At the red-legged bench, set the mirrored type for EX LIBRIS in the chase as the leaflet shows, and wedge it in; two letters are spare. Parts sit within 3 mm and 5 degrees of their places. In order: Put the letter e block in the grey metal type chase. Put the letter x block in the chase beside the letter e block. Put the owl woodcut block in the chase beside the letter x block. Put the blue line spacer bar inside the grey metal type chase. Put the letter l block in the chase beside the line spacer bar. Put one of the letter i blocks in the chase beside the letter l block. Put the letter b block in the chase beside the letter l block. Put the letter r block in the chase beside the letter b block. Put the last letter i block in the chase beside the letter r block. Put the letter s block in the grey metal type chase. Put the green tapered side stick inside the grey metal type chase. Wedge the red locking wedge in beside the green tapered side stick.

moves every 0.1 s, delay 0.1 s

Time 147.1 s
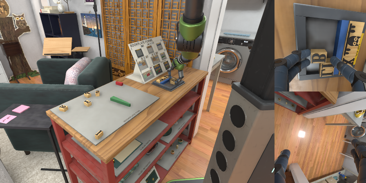C529 R669578488514579560518438576126t500425646i512574647m488574647e645541386 L561622521486598514431481570041t500530645i512471646m488471647e552535428

L491499509
L491499509502499501500
L492499507501498500500
L494499504
hold
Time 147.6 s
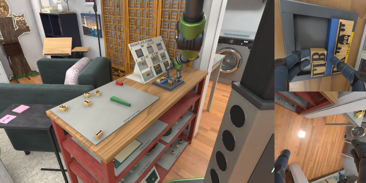C529 R669578488514579560518438577126t500425646i512574647m488574647e645541386 L558622525482597518431474568041t500530645i512471646m488471647e553534429

hold
hold
L501499498
L502498497
L502492497
L499485497t500504500i500497500m500497500
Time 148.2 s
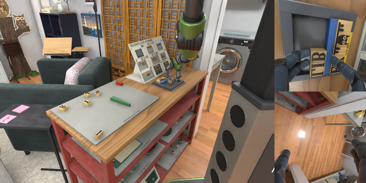C529 R669578488514579560518438577126t500425646i512574647m488574647e645541386 L558622525482597518431474568041t500530645i512471646m488471647e553534430

L491480493500499500500
L479479488499497499500
L461485479499495499500
L445492472498494498500
L433497465498493498500
